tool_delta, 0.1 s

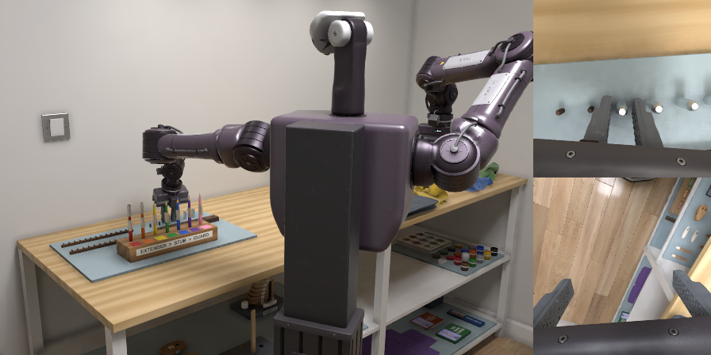R 486 342 1501, 0 100 0, -92 0 39, 110. L -340 594 1780, -17 94 30, 86 0 50, 22. Base. Camera 621, 0 24 97, 100 0 0

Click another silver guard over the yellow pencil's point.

R500500500 L500500500500500500478 B500500500
